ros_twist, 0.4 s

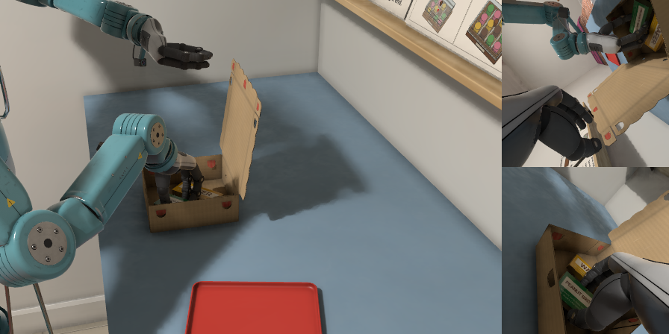R 438 -33 821, 0 0 -100, 74 67 0, 40, tips 15 19 124, 21 74 126, 4 74 125. L 528 108 1055, 93 -34 -17, 33 94 -5, 27, tips 15 -26 124, 21 -68 125, 4 -68 125. Base. Camera 291 -1071 1475, 24 84 -48, 96 -27 0

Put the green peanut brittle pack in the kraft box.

right_twist: {linear: {x: -0.001, y: 0.000, z: -0.001}, angular: {x: 0.00, y: 0.00, z: 0.00}}
right_gripper: {position: 0.025}
right_thumb: {thumb_x: -0.003, thumb_y: -0.007, thumb_z: 0.002}
right_index: {index_x: 0.000, index_y: 0.005, index_z: 0.000}
right_middle: {middle_x: 0.000, middle_y: 0.000, middle_z: 0.000}
left_twist: {linear: {x: 0.000, y: 0.000, z: 0.000}, angular: {x: 0.00, y: 0.00, z: 0.00}}
left_gripper: {position: 0.028}
left_thumb: {thumb_x: 0.000, thumb_y: 0.000, thumb_z: 0.000}
left_index: {index_x: 0.000, index_y: 0.000, index_z: 0.000}
left_middle: {middle_x: 0.000, middle_y: 0.000, middle_z: 0.000}
cmd_vel: {linear: {x: 0.000, y: 0.000}, angular: {z: 0.000}}
